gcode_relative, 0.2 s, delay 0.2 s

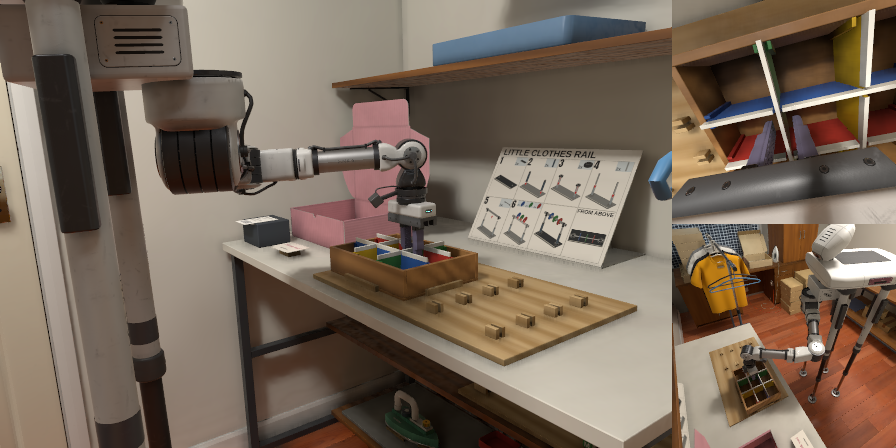R 680 289 70, 0 0 -100, -28 96 0, 25. Base. Camera 227 -753 374, 25 95 -20, 96 -27 -5

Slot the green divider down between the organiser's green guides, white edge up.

G91 G1 X-9.7 Y-5.3 Z40.0 A0.0 B0.0 C0.0 S80.2
